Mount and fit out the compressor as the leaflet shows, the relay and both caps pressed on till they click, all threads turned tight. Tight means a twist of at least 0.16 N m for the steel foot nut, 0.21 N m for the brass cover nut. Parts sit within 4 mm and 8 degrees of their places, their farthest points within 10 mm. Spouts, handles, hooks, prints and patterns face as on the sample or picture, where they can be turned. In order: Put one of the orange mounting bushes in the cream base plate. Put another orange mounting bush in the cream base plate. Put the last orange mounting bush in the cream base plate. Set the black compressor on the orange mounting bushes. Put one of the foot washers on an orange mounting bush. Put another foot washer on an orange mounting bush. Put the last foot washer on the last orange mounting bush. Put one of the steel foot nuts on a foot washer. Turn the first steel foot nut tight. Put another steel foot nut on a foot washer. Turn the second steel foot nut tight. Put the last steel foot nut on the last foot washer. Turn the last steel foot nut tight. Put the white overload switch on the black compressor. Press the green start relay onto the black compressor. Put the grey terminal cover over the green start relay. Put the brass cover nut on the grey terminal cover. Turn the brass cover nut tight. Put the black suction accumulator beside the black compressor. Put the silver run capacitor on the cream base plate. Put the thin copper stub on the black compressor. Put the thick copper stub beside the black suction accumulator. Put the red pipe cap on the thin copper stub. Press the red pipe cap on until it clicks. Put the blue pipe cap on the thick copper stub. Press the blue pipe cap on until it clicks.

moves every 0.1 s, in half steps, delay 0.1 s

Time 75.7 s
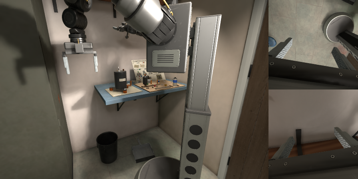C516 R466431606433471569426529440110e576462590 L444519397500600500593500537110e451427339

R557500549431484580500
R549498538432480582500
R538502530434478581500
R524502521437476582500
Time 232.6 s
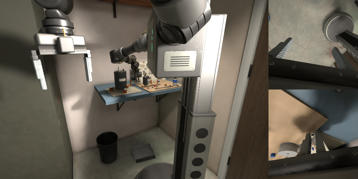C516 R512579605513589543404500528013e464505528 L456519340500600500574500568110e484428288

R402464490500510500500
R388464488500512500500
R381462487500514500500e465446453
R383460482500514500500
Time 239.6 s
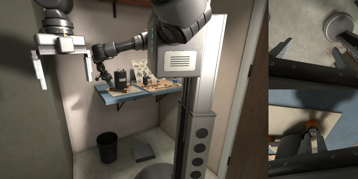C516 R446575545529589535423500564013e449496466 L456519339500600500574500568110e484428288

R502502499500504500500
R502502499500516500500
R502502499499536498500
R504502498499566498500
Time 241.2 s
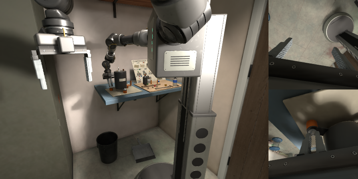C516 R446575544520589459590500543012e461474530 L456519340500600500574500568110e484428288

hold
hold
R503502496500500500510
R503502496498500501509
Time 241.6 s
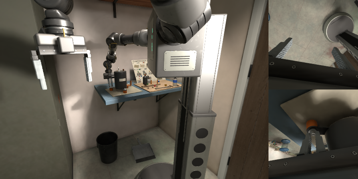C516 R446575544516589458594500534012e462473531 L456519340500600500574500568110e484428288

hold
R502502499500500500500
hold
hold
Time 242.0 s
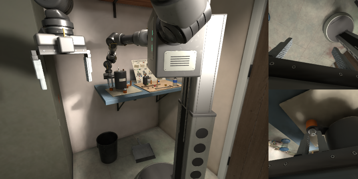C516 R446575543516589457594500535021e462473531 L456519339500600500574500568110e484428288

R500500500500498500500
R500500500500484500500
R500500500500464500500
R503498501500434500500
R503500501500408500500
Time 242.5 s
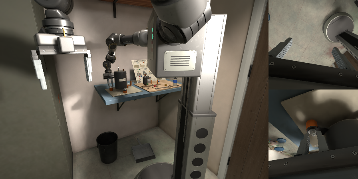C516 R446575543521589460589500545021e461474530 L456519340500600500574500568110e484428288

R501500502500394500500
R501500502500392500500
R501500502500392500500e451522379
R502500504500392500500
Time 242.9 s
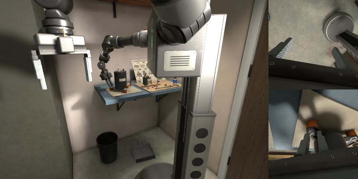C516 R447575544539589478549500587021e453480515 L456519340500600500574500568110e484428288

R502498504500390500500
R500498504502392499500
R497498504502398499500
R497498504500410500500
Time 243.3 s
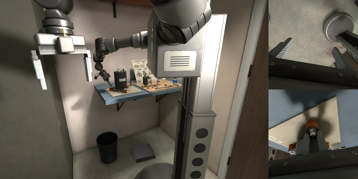C516 R447575545543589511474500597021e447488485 L456519340500600500574500568110e484428288

R499500503499432498500
R500500504501458497478
R501502502502480499500
hold
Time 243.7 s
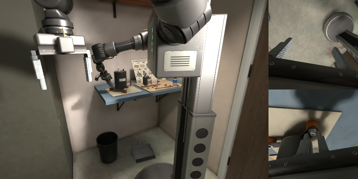C516 R446575545530589534425500566017e448496467 L456519339500600500574500568110e484428288

hold
R501500502500504500500
R501502502500516500500
R503502501500536500500
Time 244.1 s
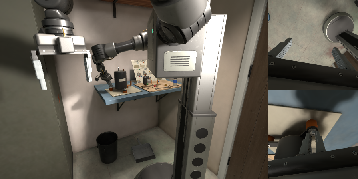C516 R446575545530589535424500565012e449497466 L456519339500600500574500568110e484428288

R502502499498566501500
R504502498498590501500
R504502498500604500500e500440648
R503502496500608500500
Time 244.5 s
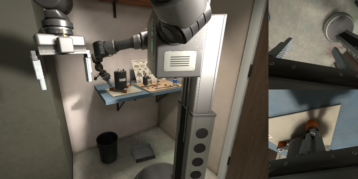C516 R447575545541589520456500590012e447490481 L456519339500600501574500568110e484428288

R503502496501608502500
R501502497501608502500
R501502497501610502500
R501502497501608502500
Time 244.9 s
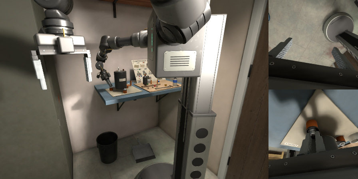C516 R447575544544589486530500595012e452481512 L456519340500600500574500568110e484428288

R499502498501602502500
R499502498500590500510
R499502498500566500509e517486529
R499502498500544500500
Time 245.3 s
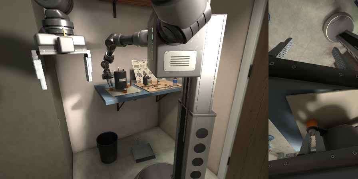C516 R446575544524589461585500553012e461475529 L456519340500600501574500568110e484428288

R500502500502522499500
R500500500500504500500
R500500500500484500500
R502500499500464500500
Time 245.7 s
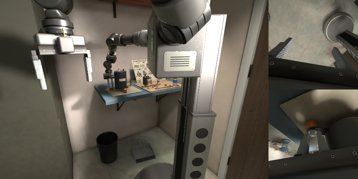C516 R446575544516589457594500535021e462474531 L456519340500600500574500568110e484428288

R502500499500434500500
R503500501500408500500
R501500502500394500500
R501500502500392500500e454522402
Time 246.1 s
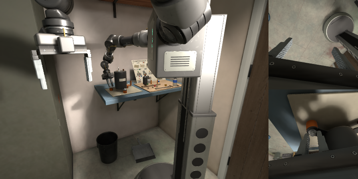C516 R446575544532589467572500570021e458478525 L456519340500600500574500568110e484428288

R503500501500392500500
R504498503500390500500
R502498504500390500500
R497498504500392500500e483548345
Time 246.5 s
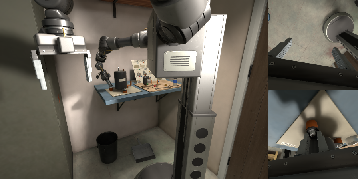C516 R447576544545589498503500600021e449484501 L456519340500600500574500568110e484428288

R497500504502398499500
R500500504502410499500
R499498503500434500500
R499500503500456500478
